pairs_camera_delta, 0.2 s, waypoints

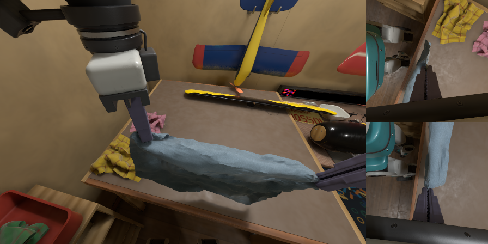R 275 115 235, -23 65 72, 23 -69 69, 2. L -80 26 264, 0 71 71, -32 -67 67, 2. Base. Head 0 45. Camera 1307, 0 -71 -71

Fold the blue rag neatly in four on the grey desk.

R: position x=+0 y=-1 z=+0 rotation rx=-0.1 ry=+0.1 rz=-0.1 grip=-2 | L: position x=+0 y=-1 z=+0 rotation rx=+0.0 ry=+0.0 rz=+0.1 grip=-2 | base forward=+0 left=+0 turn_left=+0.0 | head pan=+0.1 tilt=+0.0
